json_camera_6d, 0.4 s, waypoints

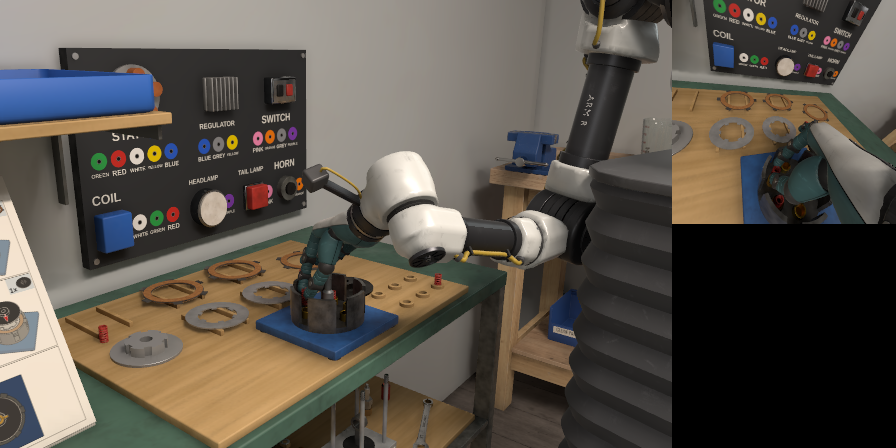R -36 90 872, -38 90 23, -28 -35 90, 49, tips 19 34 124, 22 57 127, 4 139 114, -16 134 108, -35 118 91. Base. Camera 405, 1 -96 -27
{"arm": {"position": [-0.036, 0.090, 0.872], "rotation": [-0.885, -0.271, -0.379, -0.276, -0.350, 0.895], "gripper": 0.049, "thumb": [0.019, 0.034, 0.124], "index": [0.022, 0.057, 0.127], "middle": [0.004, 0.139, 0.114], "ring": [-0.016, 0.134, 0.108], "little": [-0.035, 0.118, 0.091]}, "base": [0.000, 0.000, 0.000]}

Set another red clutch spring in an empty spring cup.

{"arm": {"position": [-0.035, 0.100, 0.875], "rotation": [-0.885, -0.270, -0.379, -0.276, -0.350, 0.895], "gripper": 0.035, "thumb": [0.019, 0.039, 0.123], "index": [0.021, 0.051, 0.125], "middle": [0.004, 0.138, 0.115], "ring": [-0.016, 0.134, 0.108], "little": [-0.034, 0.118, 0.091]}, "base": [0.000, 0.000, 0.001]}
